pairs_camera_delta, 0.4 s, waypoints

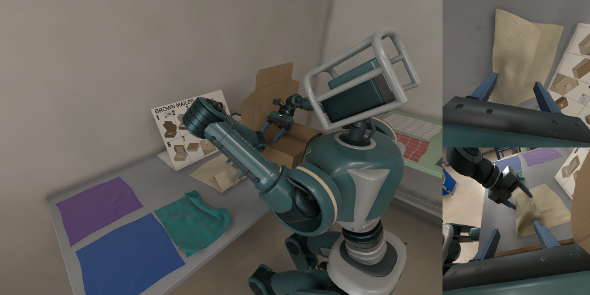R 209 -47 987, -60 78 -15, -65 -38 66, 70. L 60 90 958, -33 53 78, -57 -77 28, 76. Base. Camera 624, -2 -86 -52

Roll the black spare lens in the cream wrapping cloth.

R: position x=+0 y=+0 z=+0 | L: position x=-7 y=+11 z=+15 rotation rx=+1.5 ry=-0.7 rz=+1.2 grip=-8 | base forward=+0 left=+0 turn_left=+0.0
